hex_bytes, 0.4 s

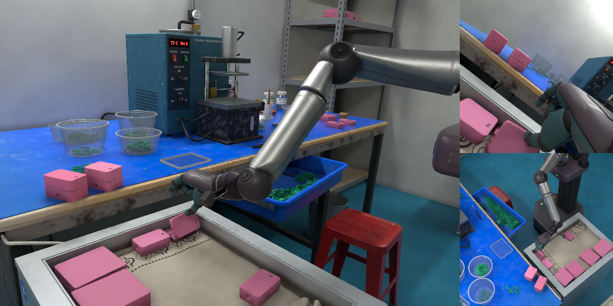R -110 372 795, -44 82 35, -65 -57 51, 31, tips 13 17 124, 15 82 125, 6 44 74, -10 40 66, -21 39 59. Camera 466, 1 28 96, 100 -4 0

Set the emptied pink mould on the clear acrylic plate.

7F886C91A8A780F7FF9F381F7C4805800800800800800800800800800800800800
